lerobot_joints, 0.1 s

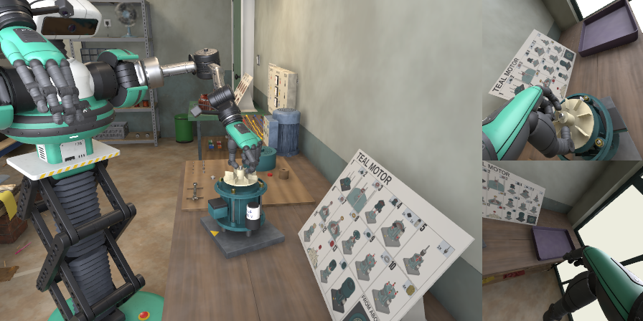R joints 109 61 -70 114 -99 95 -129, 461 -212 424, 0 0 -100, 100 0 0, 96, tips 15 -12 123, 21 106 124, 4 106 125, -13 107 122, -28 104 102. L joints 112 59 -116 108 68 -47 48, 544 205 193, 3 -2 -100, -98 21 -3, 20, tips 17 -23 107, 17 -71 108, 6 -44 72, -10 -40 64, -22 -39 57. Torso joints 309. Base. Camera 1042 -465 539, -56 75 -35, 80 60 0
{"right_j1.pos": 108.9, "right_j2.pos": 60.8, "right_j3.pos": -70.4, "right_j4.pos": 113.7, "right_j5.pos": -99.3, "right_j6.pos": 94.7, "right_j7.pos": -129.1, "right_grip.pos": 100, "right_thumb_x.pos": 15.0, "right_thumb_y.pos": -12.0, "right_thumb_z.pos": 123.1, "right_index_x.pos": 21.1, "right_index_y.pos": 105.7, "right_index_z.pos": 124.2, "right_middle_x.pos": 4.0, "right_middle_y.pos": 106.4, "right_middle_z.pos": 125.3, "right_ring_x.pos": -12.5, "right_ring_y.pos": 106.7, "right_ring_z.pos": 121.6, "right_little_x.pos": -28.1, "right_little_y.pos": 104.4, "right_little_z.pos": 102.2, "left_j1.pos": 112.1, "left_j2.pos": 58.7, "left_j3.pos": -116.2, "left_j4.pos": 108.0, "left_j5.pos": 68.0, "left_j6.pos": -47.2, "left_j7.pos": 48.4, "left_grip.pos": 20, "left_thumb_x.pos": 16.8, "left_thumb_y.pos": -22.6, "left_thumb_z.pos": 106.8, "left_index_x.pos": 16.9, "left_index_y.pos": -70.9, "left_index_z.pos": 108.0, "left_middle_x.pos": 6.4, "left_middle_y.pos": -43.7, "left_middle_z.pos": 72.1, "left_ring_x.pos": -10.0, "left_ring_y.pos": -40.3, "left_ring_z.pos": 63.7, "left_little_x.pos": -21.7, "left_little_y.pos": -39.4, "left_little_z.pos": 56.6, "t1.pos": 309.0, "forward.pos": 0.0, "left.pos": 0.0, "turn_left.pos": 0.0}

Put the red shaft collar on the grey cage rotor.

{"right_j1.pos": 109.0, "right_j2.pos": 60.7, "right_j3.pos": -70.3, "right_j4.pos": 113.7, "right_j5.pos": -99.2, "right_j6.pos": 94.8, "right_j7.pos": -129.1, "right_grip.pos": 100, "right_thumb_x.pos": 14.9, "right_thumb_y.pos": -12.0, "right_thumb_z.pos": 123.1, "right_index_x.pos": 21.1, "right_index_y.pos": 105.6, "right_index_z.pos": 124.3, "right_middle_x.pos": 3.9, "right_middle_y.pos": 106.3, "right_middle_z.pos": 125.3, "right_ring_x.pos": -12.6, "right_ring_y.pos": 106.7, "right_ring_z.pos": 121.6, "right_little_x.pos": -28.2, "right_little_y.pos": 104.3, "right_little_z.pos": 102.2, "left_j1.pos": 114.4, "left_j2.pos": 60.4, "left_j3.pos": -116.0, "left_j4.pos": 109.0, "left_j5.pos": 69.9, "left_j6.pos": -48.9, "left_j7.pos": 47.2, "left_grip.pos": 21, "left_thumb_x.pos": 16.0, "left_thumb_y.pos": -22.2, "left_thumb_z.pos": 107.2, "left_index_x.pos": 16.7, "left_index_y.pos": -71.2, "left_index_z.pos": 108.5, "left_middle_x.pos": 6.3, "left_middle_y.pos": -43.6, "left_middle_z.pos": 73.8, "left_ring_x.pos": -10.0, "left_ring_y.pos": -40.4, "left_ring_z.pos": 65.6, "left_little_x.pos": -21.0, "left_little_y.pos": -39.1, "left_little_z.pos": 58.7, "t1.pos": 308.3, "forward.pos": 0.0, "left.pos": -0.1, "turn_left.pos": 0.0}
